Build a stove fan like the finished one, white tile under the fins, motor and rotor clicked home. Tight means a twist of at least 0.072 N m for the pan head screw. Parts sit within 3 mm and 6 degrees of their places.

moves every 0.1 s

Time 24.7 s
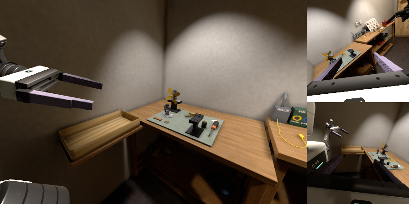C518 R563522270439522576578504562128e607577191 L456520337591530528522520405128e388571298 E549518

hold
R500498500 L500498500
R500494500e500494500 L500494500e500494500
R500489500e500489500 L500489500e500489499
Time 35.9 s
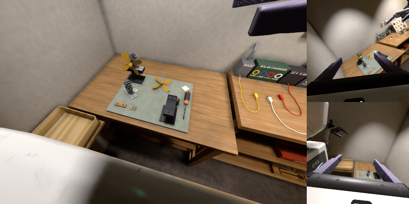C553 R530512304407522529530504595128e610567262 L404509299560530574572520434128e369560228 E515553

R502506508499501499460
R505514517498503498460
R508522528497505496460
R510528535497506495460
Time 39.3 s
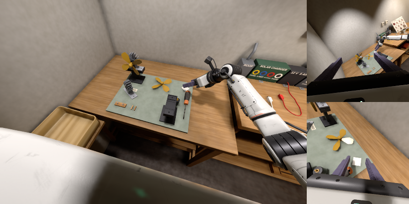C553 R555624383465576554584500554062e589577272 L404509299560530574572520434128e369560228 E515553

R498508502
R497513503499501500500
R496515505
R496515506500501500500
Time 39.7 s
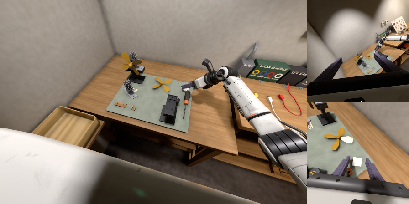C553 R554629384466577554585501553062e587578273 L404509299560530574572520434128e369560228 E515553

R497515505
R498512503
R499508502
R499505501
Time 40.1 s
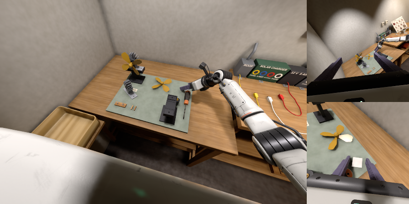C553 R553634386466577554585500553062e584578275 L404509299560530574572520434128e369560228 E515553

hold
hold
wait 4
R500502499
hold
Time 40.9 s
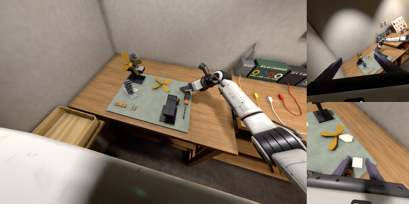C553 R553634386466576555585500553062e584578275 L404509299560530574572520434128e369560228 E515553

hold
R500502499500500500460
R500502499500500500460
R500502500499500500460
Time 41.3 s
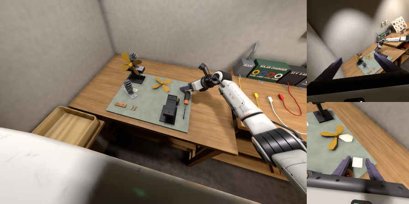C553 R553634386466576555585500553062e584579274 L404509299560530574572520434128e369560228 E515553

hold
hold
R499502499500500500460
R499502499500500500490
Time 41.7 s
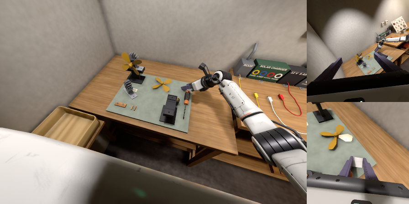C553 R553634386466576555585500553038e584578274 L404509299560530574572520434128e369560228 E515553

R499502499499500500490
R499502500499500500490
hold
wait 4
R499496500
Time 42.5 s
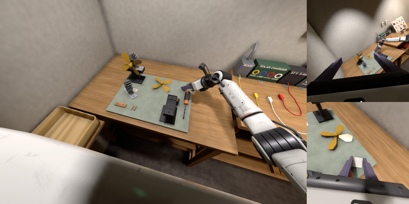C553 R553634386466577555585500552038e584578275 L404509299560530574572520434128e369560228 E515553

R499488499500501500500
R498473497501505500500e507503496
R496463493500509500500
R493459487500512500500
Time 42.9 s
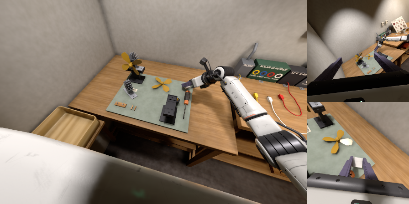C553 R552624384470577557589500546038e587579272 L404509299560530574572520434128e369560228 E515553

R488460480500514500500
R484465473500515500500
R480470469499515500500
R477476465499515501500
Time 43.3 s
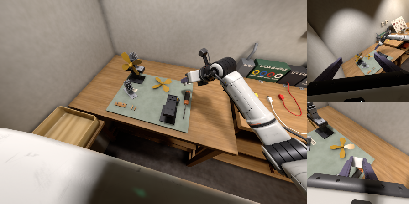C553 R546608373484577562597499526038e590582269 L404509299560530574572520434128e369560228 E515553

R475479463500515501500
R474484461500515500500e498498503
R474488459499515500500e502486510
R474492458499515500500e500482515
